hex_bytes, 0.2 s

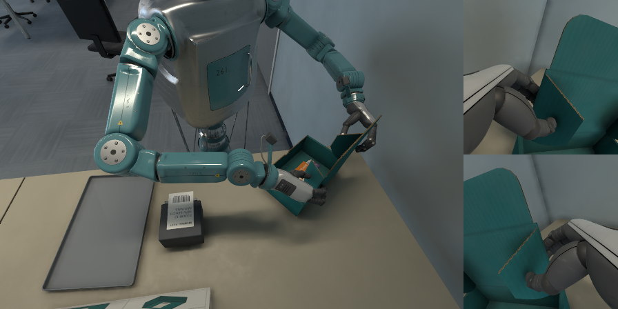R 223 507 307, 69 53 49, 58 0 -82, 33, tips 15 26 122, 21 72 124, 4 76 124. L 373 506 447, -53 53 -66, -78 0 63, 32, tips 15 -26 123, 21 -72 125, 4 -75 125. Base. Camera 1464, 0 78 62, 100 0 0

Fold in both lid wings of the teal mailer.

831803851800800800FFF80F87D7D37FE7957E88007B87F482F7FD859800800800FFF8017A97E17FE8517E87FC8457F4800800800
